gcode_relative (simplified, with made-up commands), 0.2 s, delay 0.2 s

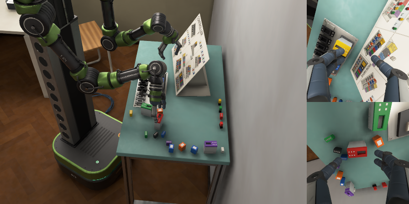R 560 -35 97, 14 4 -99, -26 97 0, 78, tips 0 -48 146, 12 47 147, -12 47 147. L 403 325 153, 0 0 -100, 59 81 0, 63, tips 0 41 145, 12 -40 146, -12 -40 146. Base. Camera 1104 -943 1303, -37 58 -73, 84 54 1

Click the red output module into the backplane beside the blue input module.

T1 G91 G1 X0.5 Y-1.5 Z-15.8 A0.0 B0.0 C0.0 S67.9
T1 M100 (thumb) 0.0 3.3 0.0
T1 M100 (index) 0.0 -2.3 0.0
T1 M100 (middle) 0.0 -2.3 0.0
T2 G91 G1 X0.0 Y0.0 Z0.0 A0.0 B0.0 C0.0 S63.4
